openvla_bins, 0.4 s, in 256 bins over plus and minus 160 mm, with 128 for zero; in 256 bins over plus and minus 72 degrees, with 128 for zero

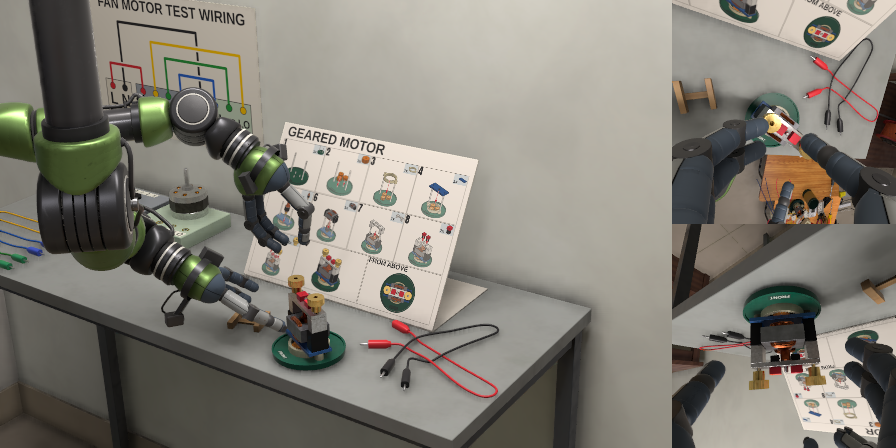R -114 126 1638, 74 40 54, -43 -34 84, 106, tips 0 -62 146, 12 61 147, -12 61 146. L -71 21 1666, 38 85 36, 82 -12 -56, 29, tips 0 23 145, 12 -22 147, -12 -23 147. Base. Camera 855, -4 -92 -39

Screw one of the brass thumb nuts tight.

128 129 128 128 128 127 215 128 128 128 128 128 128 128 128 128 131 134 130 124 112 136 58 128 128 128 128 128 128 128 128 128 128 128 128
